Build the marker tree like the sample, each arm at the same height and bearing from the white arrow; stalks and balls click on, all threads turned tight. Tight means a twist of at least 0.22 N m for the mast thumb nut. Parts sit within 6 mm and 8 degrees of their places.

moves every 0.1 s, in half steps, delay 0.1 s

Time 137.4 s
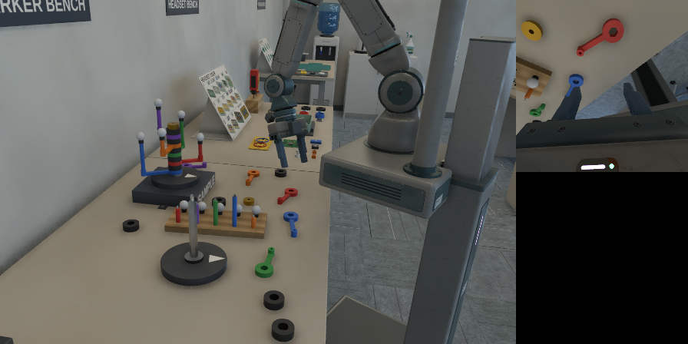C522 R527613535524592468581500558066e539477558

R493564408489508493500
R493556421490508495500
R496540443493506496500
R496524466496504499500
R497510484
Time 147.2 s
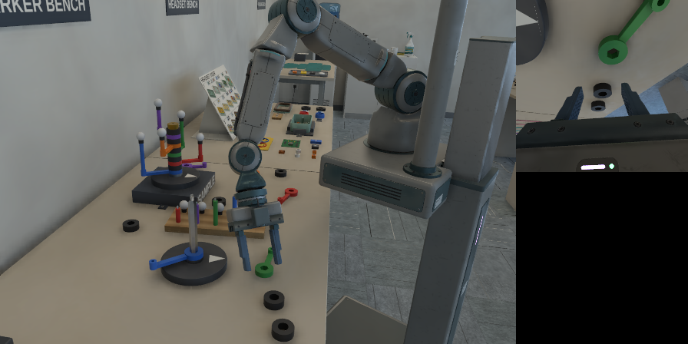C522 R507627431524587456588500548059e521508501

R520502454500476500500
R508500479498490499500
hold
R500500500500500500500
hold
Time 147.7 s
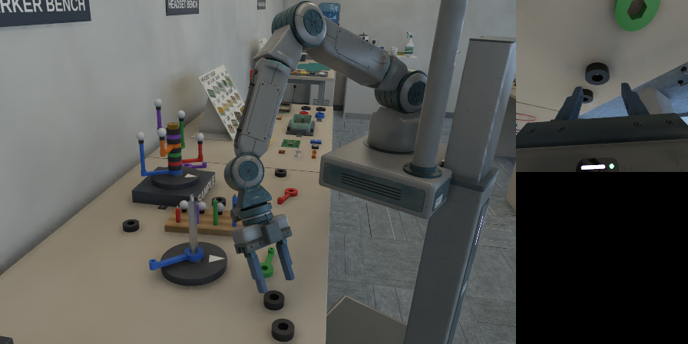C522 R511628423531586460579500561059e522511496

hold
R498506499
R496514495
R497526490
R498534492
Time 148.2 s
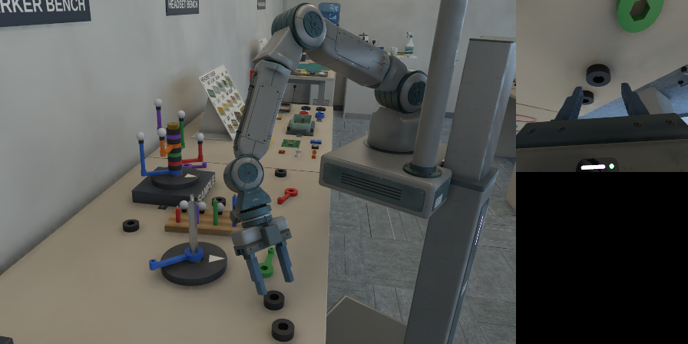C522 R511630422531587461579500561059e521514495

R499532496
R500522500
R500512500
hold
hold
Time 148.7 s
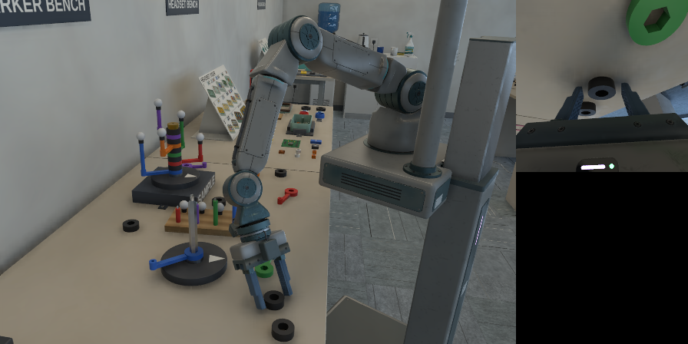C522 R511636421531587461579500561059e520518494

R500498500500500500460
R501500502500500500460
R501500502500500500460
R502500501500500500490
R500500500500500500490
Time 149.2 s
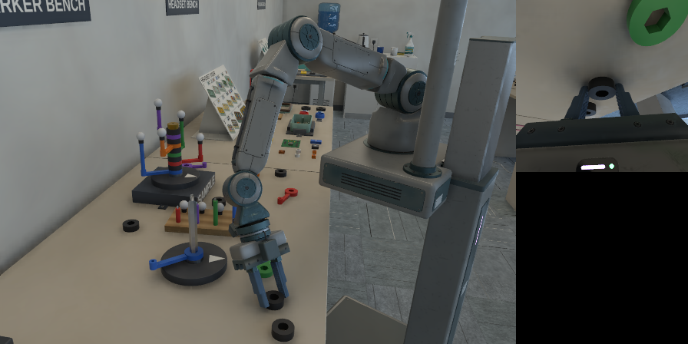C522 R511636421531587461579500561041e520518494

R500500500500500500490
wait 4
R500492500
R498480501
R492460507500498500500
R481442514500494500500
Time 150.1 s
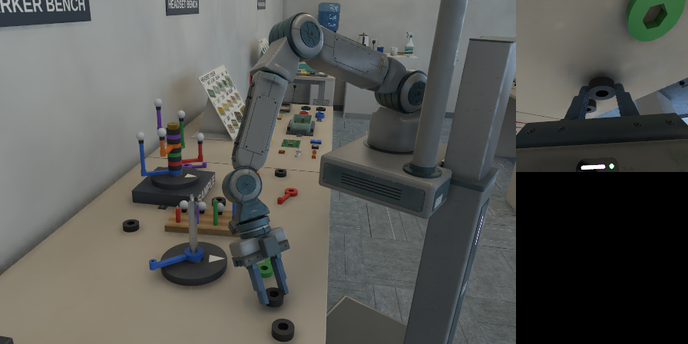C522 R510632421531587461579500562041e521515495

R466426525500490500500
R450414534500486500500
R439410541499482498500
R435410547499480498500
R429414548500478500500
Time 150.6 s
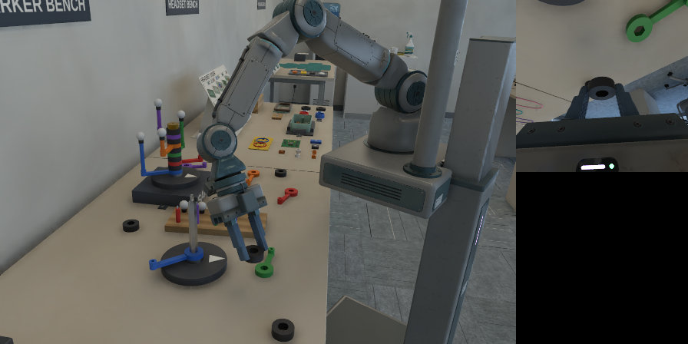C522 R498611430535587465571500571041e522506501

R426418551500478500500
R420424553499478498500
R418432556499476498500
R424448552500476500500
R433464547500480500500
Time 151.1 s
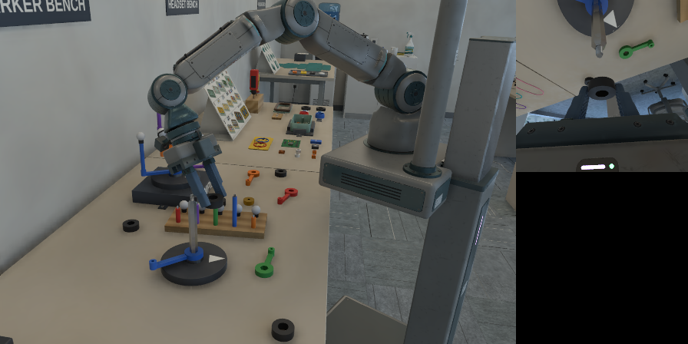C522 R474589446543587474552500585041e517509508

R450482534500486500500
R469496522500490500500
R486504510
R497506503
R500504500
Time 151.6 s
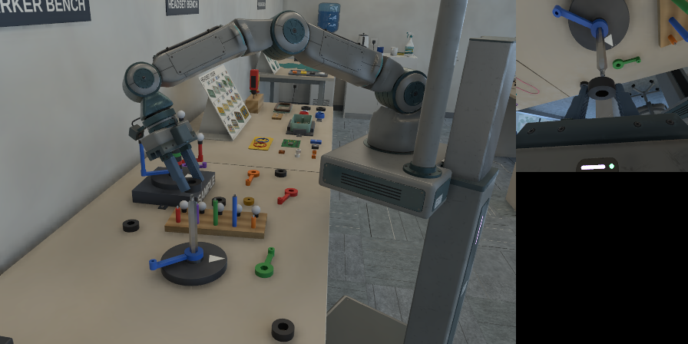C522 R467588451545587478545500589041e514516508

hold
hold
hold
R501504502
R501508504
R500516506
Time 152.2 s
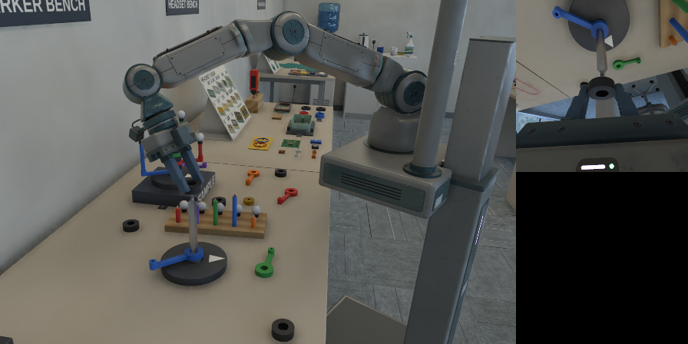C522 R467589452545587478545500589041e514516508

R500522506
R499528504
R501532502
R500540500
R500550500
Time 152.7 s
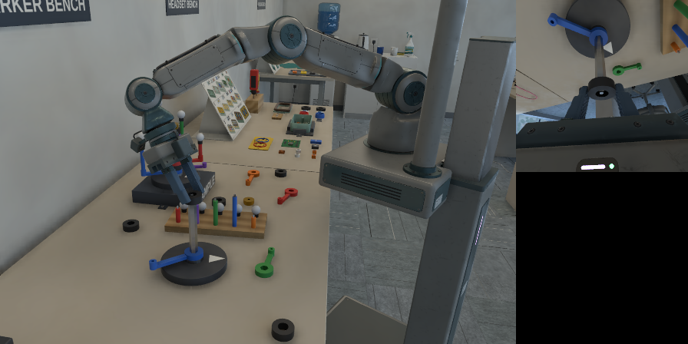C522 R467597452545587478545500589041e512520508

R500566500
R500578500
R500584500
R500582500
R502570501
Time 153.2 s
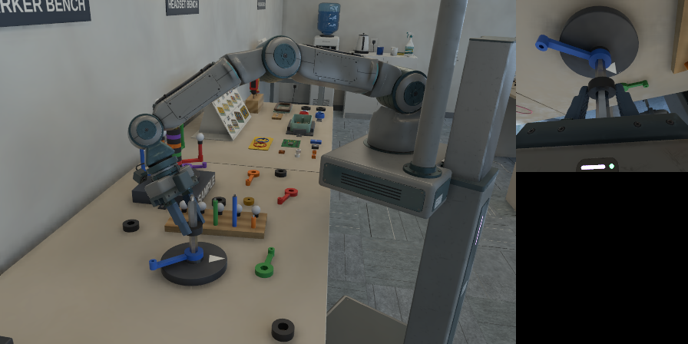C522 R466618452545587478545500589041e510532506

R502554501
R500530500
R500514500
hold
hold
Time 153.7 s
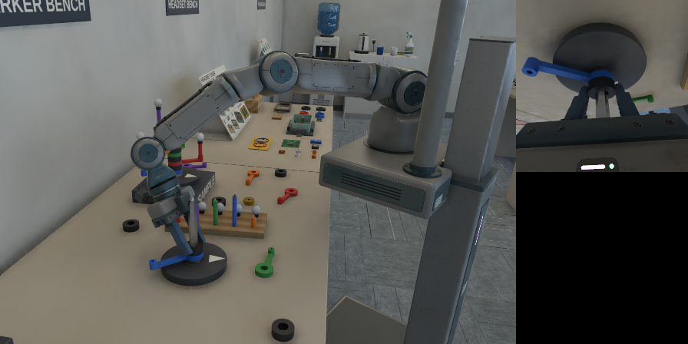C522 R467626452545587478545500589041e509538506

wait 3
R500500500498500501515
hold
R500500500500500500500
hold
hold
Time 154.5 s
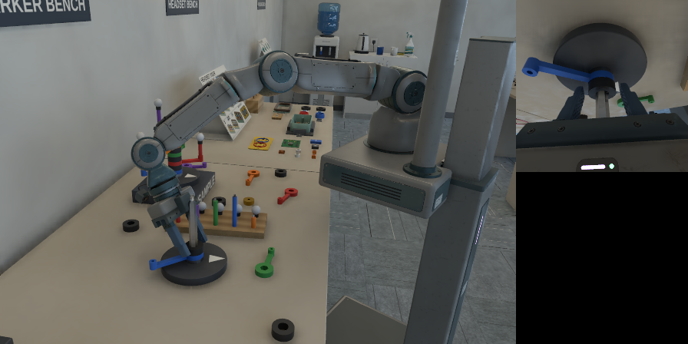C522 R466626452544587477545500589056e509538506

hold
R490490507
R475478516
R465464529501496502500
R464454542501492502500
R480448558502484506500
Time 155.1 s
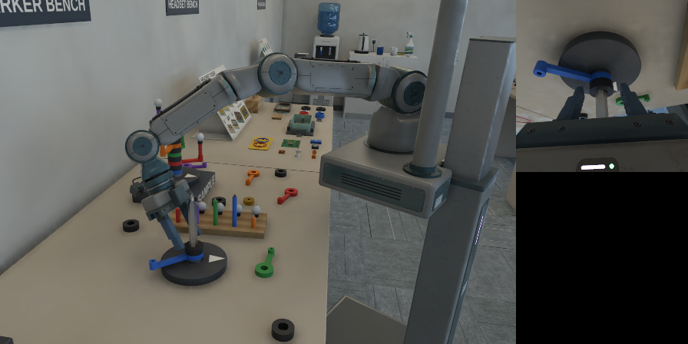C522 R461620457544587478544500590056e508538508

R503448572505474509496
R535452581503464512500
R561462586503458512497
R573470591502454514500
R579476596503452516500e547382553
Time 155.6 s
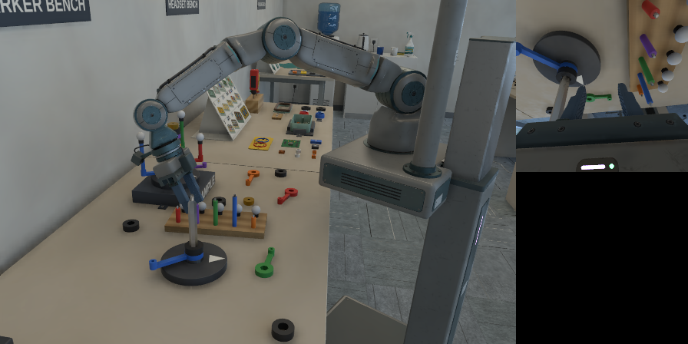C522 R466609475541591492519501598049e512516516

R582484599501450516500e553394553
R582492601499450517495
R582502599496450516500
R582506599496450516500
R580514599494450514500
